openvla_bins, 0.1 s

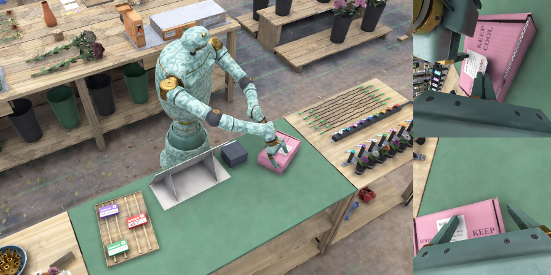R 418 118 1999, 47 74 49, -57 67 -48, 110. L 391 21 2068, 58 78 24, -58 19 79, 2. Base. Camera 1632, -1 -68 -73

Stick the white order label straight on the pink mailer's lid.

128 128 128 128 128 128 255 128 128 128 128 128 128 24 128 128 128
